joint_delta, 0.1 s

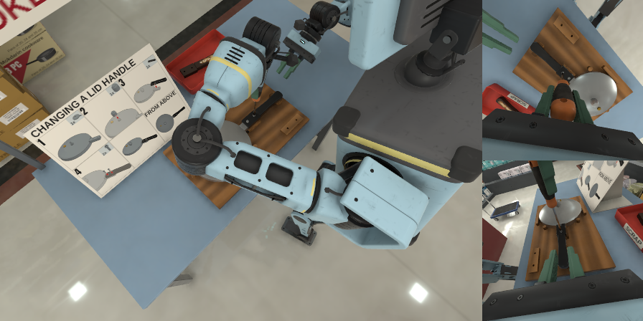R joints 63 61 -62 127 -86 41 -32, 380 -101 127, 13 83 -54, 99 -16 0, 20. L joints 115 21 -91 108 -82 91 -74, 396 40 192, 0 2 -100, -32 95 2, 33. Torso joints 479. Base. Camera 147 487 952, 20 -29 -94, -83 -56 0

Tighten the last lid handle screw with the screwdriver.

R501500501500500501501500 L485505512503492506209468 B500500500
